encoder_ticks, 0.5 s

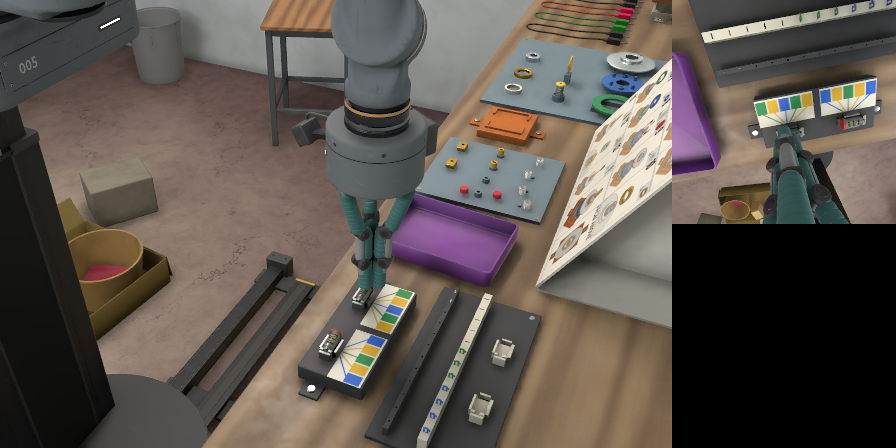R joints 3 -15 51 121 -2 10 -24, 523 56 854, 0 0 -100, 53 -85 0, 2. Torso joints 841. Camera 760 -522 1391, -35 72 -60, 90 43 -1
2083,1879,2624,3421,2025,2165,1780,2,841

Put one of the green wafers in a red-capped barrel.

2083,1879,2618,3424,2024,2168,1779,0,841
